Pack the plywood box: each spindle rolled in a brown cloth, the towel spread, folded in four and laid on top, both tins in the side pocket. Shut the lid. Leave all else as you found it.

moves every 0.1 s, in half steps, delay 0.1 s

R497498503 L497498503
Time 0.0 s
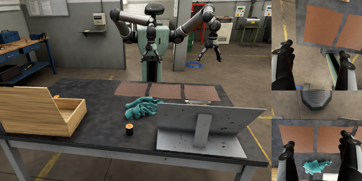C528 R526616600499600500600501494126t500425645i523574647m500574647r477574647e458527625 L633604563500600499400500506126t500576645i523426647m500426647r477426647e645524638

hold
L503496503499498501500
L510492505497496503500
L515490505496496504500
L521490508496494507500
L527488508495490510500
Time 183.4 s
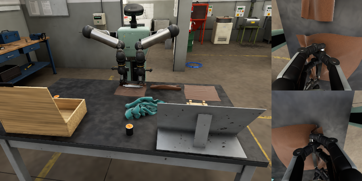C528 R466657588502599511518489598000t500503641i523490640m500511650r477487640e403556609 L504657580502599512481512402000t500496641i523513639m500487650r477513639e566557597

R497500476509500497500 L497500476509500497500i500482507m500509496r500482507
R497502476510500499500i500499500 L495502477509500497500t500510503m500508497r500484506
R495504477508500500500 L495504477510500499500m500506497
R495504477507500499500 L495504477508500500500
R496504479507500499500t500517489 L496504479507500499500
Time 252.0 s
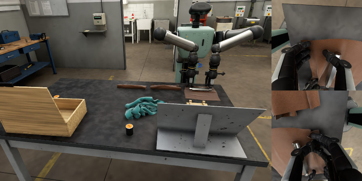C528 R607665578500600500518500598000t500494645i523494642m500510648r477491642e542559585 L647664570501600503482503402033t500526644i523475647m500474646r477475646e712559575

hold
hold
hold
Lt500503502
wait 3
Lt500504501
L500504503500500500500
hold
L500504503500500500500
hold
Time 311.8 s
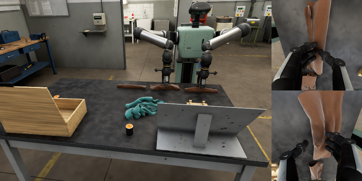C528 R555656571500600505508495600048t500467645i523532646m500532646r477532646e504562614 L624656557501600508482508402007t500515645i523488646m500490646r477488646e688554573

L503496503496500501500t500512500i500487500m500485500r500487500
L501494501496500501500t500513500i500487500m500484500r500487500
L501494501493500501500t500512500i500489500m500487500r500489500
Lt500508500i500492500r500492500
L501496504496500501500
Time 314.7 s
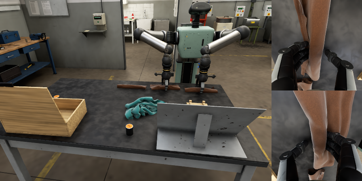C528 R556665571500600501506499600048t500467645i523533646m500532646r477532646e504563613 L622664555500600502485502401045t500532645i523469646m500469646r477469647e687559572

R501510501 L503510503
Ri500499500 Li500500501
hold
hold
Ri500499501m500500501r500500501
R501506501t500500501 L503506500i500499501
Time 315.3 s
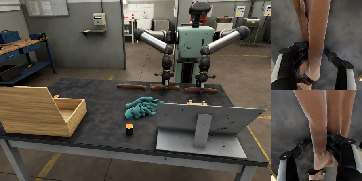C528 R555665571500600502506498600048t500466645i523532646m500532646r477532646e505564613 L622664555500600502485502401046t500533645i523470646m500469646r477469646e687560572

Lm500499501
Rm500501501 Lr500499501
hold
Rt500499500 Li500499501
Rt500502500i500498500m500499500r500498500 Lt500499500i500501501m500501500r500501500
Rt500505500i500495500m500495500r500495500 Lt500495500i500505500m500505500r500505500
hold
Rt500505500i500495500m500495500r500495500 Lt500495500i500505500m500505500r500505500
Rt500506500i500495500m500495500r500495500 Lt500495500i500505500m500505500r500505500
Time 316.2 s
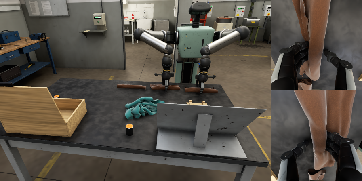C528 R556665571500600502506498600041t500470645i523529647m500529647r477529647e505564613 L622664555501600503485503401038t500529645i523472646m500472647r477473647e687560572

Rt500506500i500495500m500495500r500495500 Lt500495500m500505500r500505500
Rt500506500i500495500m500495500r500495500 Lt500495500i500504500m500505500r500505500
Rt500506500i500495500m500495500r500495500 Lt500495500i500504500m500505500r500505500
Rt500506500i500495500m500495500r500495500 Lt500495500i500504500m500505500r500505500
Rt500506500i500495500m500495500r500495500 Lt500495500i500504501m500505500r500506500
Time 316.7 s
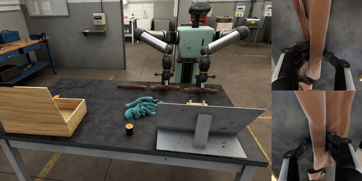C528 R556665571500600502506498600031t500476645i523524647m500524647r477525647e505564613 L622664555500600503485503401031t500524645i523475646m500476647r477476647e687560572

Rt500506500i500495500m500495500r500495500 Lt500494500m500506500
Rt500506500i500494500m500495500r500495500 Lt500499499i500505500m500501499r500502499
R501508501t500502499m500494500r500494500 Li500506499m500501499
Ri500497500 Li500503499
Rt500504498i500498499m500498499r500498499 Lt500487496i500506498m500507498r500507498
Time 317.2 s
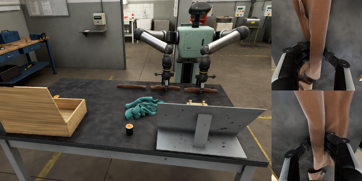C528 R556665571500600502506498600028t500476646i523521647m500521647r477522647e505564613 L622664555501600503485503401030t500524645i523477647m500476647r477476647e686560572

Rt500514496i500493498m500494498r500494498 Lt500477492i500511497m500513497r500513497
Rt500524491i500488496m500489496r500488496 Lt500468486i500516495m500517495r500518495
Rt500532485i500483494m500484494r500483494
Lt500471486
hold
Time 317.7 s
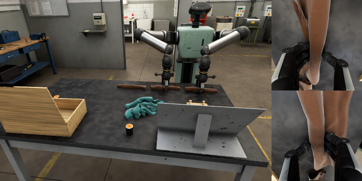C528 R556665570500600501506499600023t500480645i523519646m500520646r477520646e505564613 L622664555501600503485503401021t500517644i523478646m500479646r477481646e687560572

Rr500485495
Lt500476488
hold
hold
hold
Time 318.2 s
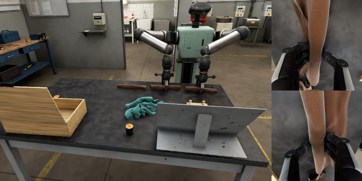C528 R556665570500600502506498600023t500480644i523519646m500520646r477520646e505564613 L622664555501600503485503401021t500517644i523478646m500479646r477481646e687560572

R501502501 L503502500
R501498501 L503498500
R501492501 L501492499
R503486503 L503486500
R503480503 L501480501
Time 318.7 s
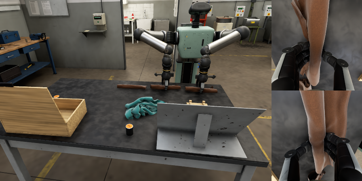C528 R555665570500600502506498600022t500480644i523519646m500520646r477520646e504563613 L622664555501600503485503401020t500517644i523478646m500479646r477481646e687559572

R503476503 L501478504
R503478503 L501480504
R503480503 L503480503
R503486503 L504484502
hold
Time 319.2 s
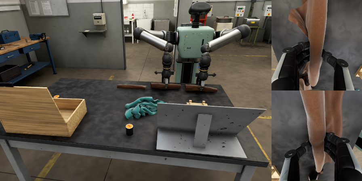C528 R556661570500600501506499600022t500481644i523519646m500520646r477520646e504562614 L622660555500600502485502401020t500517644i523479646m500479646r477482646e688557573

hold
hold
hold
Rt500527487
hold
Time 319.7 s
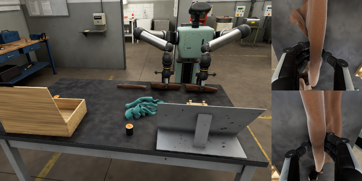C528 R556661570500600502506498600022t500481644i523519646m500520646r477520646e504562614 L622660555500600502485502401020t500517644i523479646m500479646r477482646e688557573

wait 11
Rm500485495
hold
hold
hold
hold
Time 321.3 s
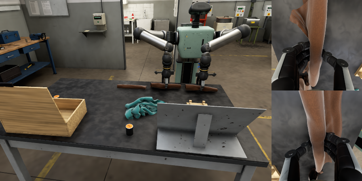C528 R556661570500600502506498600021t500481644i523519646m500520646r477520646e504562614 L622660555500600502485502401020t500517644i523479646m500479646r477482646e688557573

hold
hold
hold
hold
hold
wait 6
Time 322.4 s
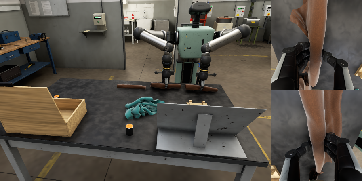C528 R556661570500600502506498600021t500481644i523519646m500520646r477520646e504562614 L622660555500600502485502401020t500517644i523479646m500479646r477482646e688557573

hold
hold
hold
hold
hold
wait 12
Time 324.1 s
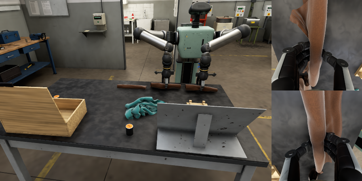C528 R556661570500600502506498600021t500482644i523519646m500520646r477521646e504562614 L622660555500600502485502401020t500517644i523479646m500479646r477482646e688557573

hold
hold
hold
hold
hold
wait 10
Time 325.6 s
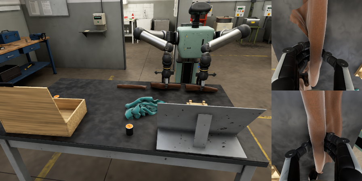C528 R556661570500600502506498600021t500482644i523520647m500520646r477521647e504562614 L622660555500600502485502401020t500517644i523479646m500479646r477482646e688557573

hold
R503486503 L503486503497500500500
R503476503497500500500 L506478503494500500500
R504466504494500500500 L508468503491500503500
R506458503493500501500 L510460505490500501500t500476488
R508450503490500501500 L515454505489498502500
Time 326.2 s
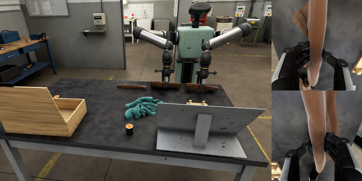C528 R556655570500600498506502600021t500483644i523520647m500521646r477521647e503560616 L623655555500600497485497401020t500517644i523479646m500479646r477482646e691553574

R511446503490500501500 L522452506489498502500
R518448502490500501500e505474506 L532454508487498501500
R530450500490498501500e513468499 L542460513489496500500
R541458497492498500500e524458491 L552468514492496500500m500515495
R550464497492498500500e532458484 L556474516493496501500
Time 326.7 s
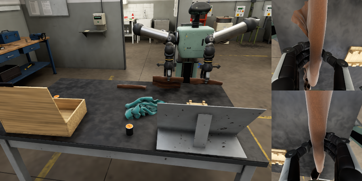C528 R561644570499599490505510599020t500483643i523520647m500521647r477521647e503555618 L631645556499599487488487402020t500517643i523478646m500479646r477482646e699547577

R554466496493498501500e533464477 L557474517493496501500
R554468496494498500500e533472474 L557476517494496500500
R554468496493498498500e535474476 L557476517494496500500
R555468498492500500500e538474476 L557476517493496501500
R555468498492500500500e540476476 L557474517492496500500
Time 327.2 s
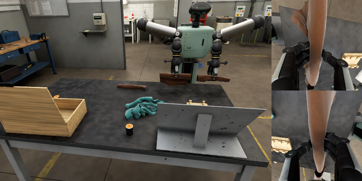C528 R576636567499598482504518598020t500483643i523520647m500521647r477521647e514544612 L648639560498598480492480402019t500517643i523478646m500479646r477481646e718542584

R554470496492498500500e539476477 L556476519493496498500
R548472496493498498500e537478481 L550478516494496500500
R542474499494498500500 L543480514494496500500
R534478498494498500500 L536482512
R527482499 L529484511497498500500e528494521
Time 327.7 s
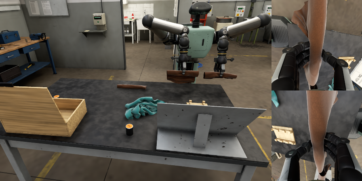C528 R588630566499597476503524597020t500483643i523520647m500521647r477521647e523538607 L661635563499597474495474403019t500516643i523478646m500479646r477481646e730541591

R520484501497500500500 L521488508497498500500e521496516
R513488502497500500500 L514490509497498500500e512498510
R507492502 Le506500503
hold
L500496503
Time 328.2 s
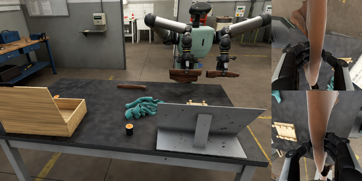C528 R592629565499597474502526597020t500483643i523520647m500521647r477521647e526537606 L664634564499596473496473404019t500516643i523478646m500479646r477481646e734540593

hold
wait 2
R498494504
R497494506 L498494504
hold
hold
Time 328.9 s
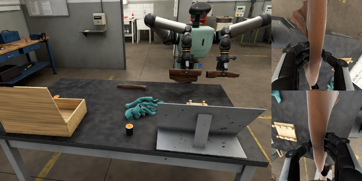C528 R591629565499597474502526597020t500483643i523520647m500521647r477521647e525537606 L664634564499596473496473404019t500516643i523478646m500479646r477481646e733540593

L500494503
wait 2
B500499500
B501497500
B502496500
B502495500
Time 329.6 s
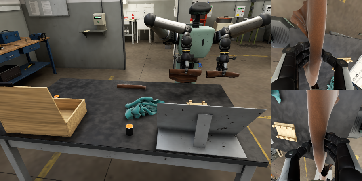C528 R591629565499597474502526597020t500483643i523520647m500521647r477521647e525537606 L664634564499596473496473404019t500516643i523478646m500479646r477481646e733540593

B502493499
B502492499
B503492499
B503491500
B503490500
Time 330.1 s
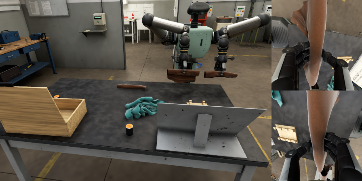C528 R586629564499597474503526597020t500483643i523520647m500521647r477521647e520537605 L659634563499596473496473404019t500516643i523478646m500479646r477481646e728540591

B503490500
B503491499
B503490499
B503490499
B503491500
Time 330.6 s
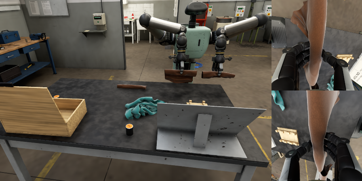C528 R581629563499597474503526597020t500483643i523520647m500521647r477521647e514537604 L653634562499596473496473404019t500516643i523478646m500479646r477481646e722540590

B503492499
B502493499
B502493500
B502494500
B501496500
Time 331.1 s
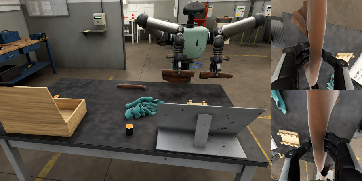C528 R576629562499597474503526597020t500483643i523520647m500521647r477521647e510537603 L649634560499596473496473404019t500516643i523478646m500479646r477481646e718540589

B501498500
hold
B500499500
B500498499
B501497499
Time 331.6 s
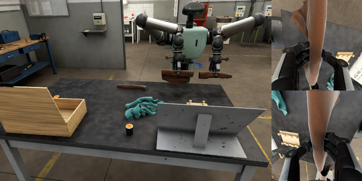C528 R575629561499597474503526597020t500483643i523520647m500521647r477521647e509537603 L648634560499596473496473404019t500516643i523478646m500479646r477481646e717540588

B501496500
B502494500
B502493500
B503492499
B503492499
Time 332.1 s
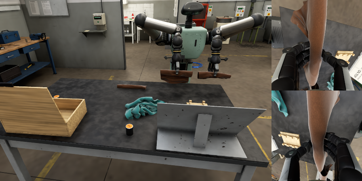C528 R572629561499597474503526597020t500483643i523520647m500521647r477521647e506537602 L645634559499596473496473404019t500516643i523478646m500479646r477481646e714540587

B503491500
B503490500
B503490499
B503490499
B503490499
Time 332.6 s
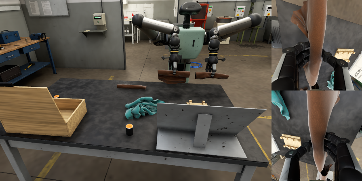C528 R566629560499597474503526597020t500483643i523520647m500521647r477521647e501537601 L639634558499596473495473404019t500516643i523478646m500479646r477481646e708540586

B503491500
B503492500
B503492499
B502493499
B501494500
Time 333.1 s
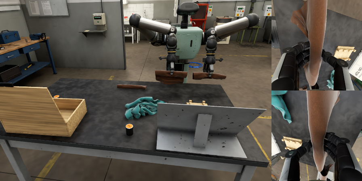C528 R561629559499597474504526597020t500483643i523520647m500521647r477521647e496537601 L634634557498596473495473404019t500516643i523478646m500479646r477481646e704540585

B501495500
B501497500
B501498500
hold
hold
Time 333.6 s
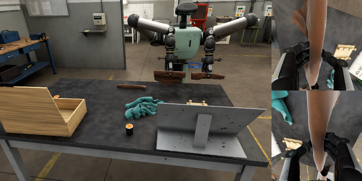C528 R559629558499597474504526597020t500483643i523520647m500521647r477521647e494537600 L632634556498596473495473404019t500516643i523478646m500479646r477481646e702540584

B501498500
B501497499
B501496499
B501495500
B502493500
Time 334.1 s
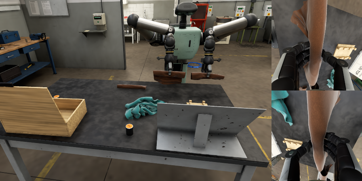C528 R558629558499597474504526597020t500483643i523520647m500521647r477521647e492537600 L631634556498596473495473404019t500516643i523478646m500479646r477481646e700540584

B503493500
B503492499
B503492499
B502491499
B503490500
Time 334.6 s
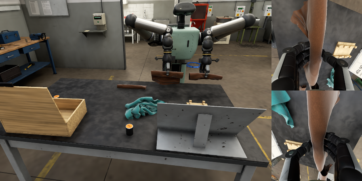C528 R553629557499597474504526597020t500483643i523520647m500521647r477521647e488537599 L626634555498596473495473404019t500516643i523478646m500479646r477481646e695540582

B503490500
B503490499
B503490499
B504490500
B503490500
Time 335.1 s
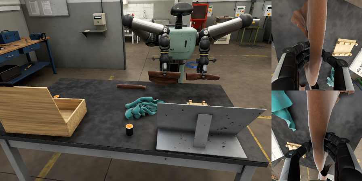C528 R548629556499597474504526597020t500483643i523520647m500521647r477521647e482537598 L620634554498596473495473404019t500516643i523478646m500479646r477481646e690540581

B503490499
B503491499
B503492499
B502492500
B502493500
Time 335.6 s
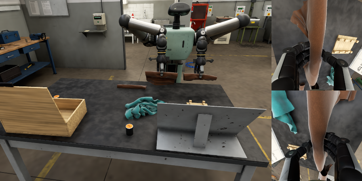C528 R542629555499597474504526597020t500483643i523520647m500521647r477521647e478537597 L615634552498596473494473404019t500516643i523478646m500479646r477481646e685540580

B502493500
B502494499
B502495499
B501497500
hold
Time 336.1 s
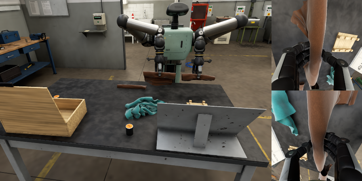C528 R539629554499597474505526597020t500483643i523520647m500521647r477521647e474537597 L611634551498596473494473404019t500516643i523478646m500480646r477481646e682540579

B500499500
hold
B501498500
B501497500
B501496500
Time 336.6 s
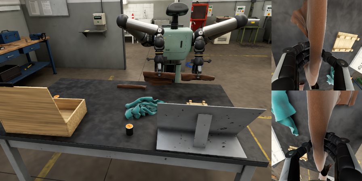C528 R538629554499597474504526596020t500483643i523520647m500521647r477521647e473537596 L611634551498596473494473404019t500516643i523478646m500480646r477481646e681540579

B502495499
B502493499
B502492500
B503492500
B503491499
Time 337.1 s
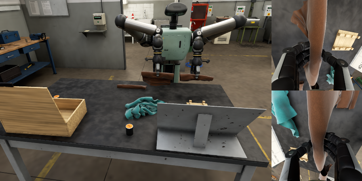C528 R534629553499597474505526597020t500483643i523520647m500521647r477521647e469537596 L607634551498596473494473404019t500516643i523478646m500480646r477481646e677540578

B503490499
B503490500
B503491500
B503490499
B503490499
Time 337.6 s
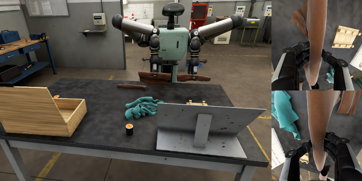C528 R529629552499597474505526596020t500483643i523520647m500521647r477521647e464537595 L602634549498596473494473404019t500516643i523478646m500480646r477481646e671540576

B503491499
B503492499
B502493500
B502494500
B502495500
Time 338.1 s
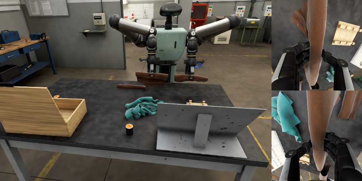C528 R524629551499597474505526596020t500483643i523520647m500521647r477521647e459537594 L597634548498596473494473404019t500516643i523478646m500480646r477481646e667540575

B501496500
B501497500
hold
hold
B500499500
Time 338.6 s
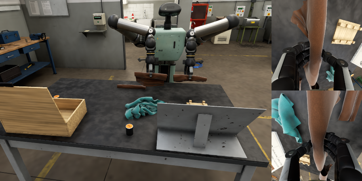C528 R522629551499597474505526596020t500483643i523520647m500521647r477521647e458537594 L595634548498596473494473404019t500516643i523478646m500480646r477481646e665540575

B501498500
B501496500
B501495499
B502494499
B502494499
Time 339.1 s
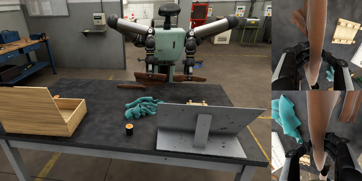C528 R520629550499597474505526596020t500483643i523520647m500521647r477521647e456537593 L593634547498596473493473404019t500516643i523478646m500480646r477481646e663540574

B502493500
B502492500
B503491500
B503491499
B503490499
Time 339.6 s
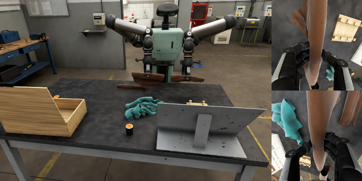C528 R516629550499597474505526596020t500483643i523520647m500521647r477521647e451537593 L589634546498596473493473404019t500516643i523478646m500480646r477481646e658540573

B503490499
B504490500
B504490500
B503490499
B503490499
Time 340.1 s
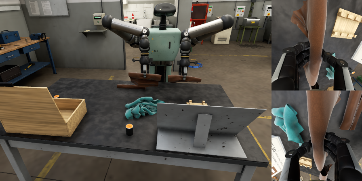C528 R510629548499597474506526596020t500483643i523520647m500521647r477521647e445537592 L583634545498596473493473404019t500516643i523478646m500480646r477481646e653540571

B503490499
B503490500
B503491500
B502492499
B502493499
